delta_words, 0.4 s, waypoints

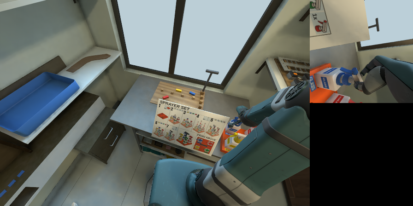R 546 622 365, 56 83 -5, 13 -3 99, 3, tips 15 34 123, 16 60 125, 7 45 63. Base. Camera 825, 0 79 61, 100 0 0

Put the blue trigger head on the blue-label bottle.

R down 1 tipaway 0 open 5t500497500i499504500m500499503 B500500500
